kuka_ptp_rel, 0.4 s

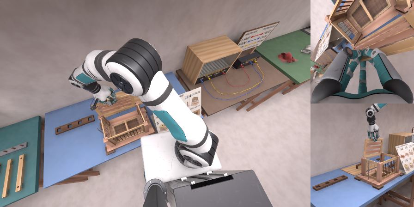R joints -49 35 93 -15 65 48, 448 359 349, 4 -32 -95, 99 16 -1, 17, tips 0 -10 145, 10 -2 146, 10 17 146, -10 18 147, -8 -1 151. Torso joints 893. Base. Camera 6 175 1004, 49 -10 -87, -19 -98 0

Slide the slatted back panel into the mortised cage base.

PTP_REL {A1 0.02, A2 -2.06, A3 -0.49, A4 0.29, A5 2.46, A6 -0.75}
GRIP(1.8)
